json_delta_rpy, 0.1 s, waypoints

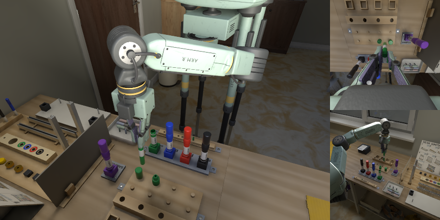R 758 82 970, 1 1 -100, 21 -98 0, 13. Base. Camera 1020 357 1355, -64 -46 -62, -57 82 -2

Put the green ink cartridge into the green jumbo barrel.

{"arm": {"position": {"x": -90.9, "y": -43.4, "z": 16.9}, "rotation": {"roll": -1.0, "pitch": 0.7, "yaw": -0.2}, "grip": 0.00}, "base": {"forward": 0.2, "left": 0.0, "turn_left": 0.0}}
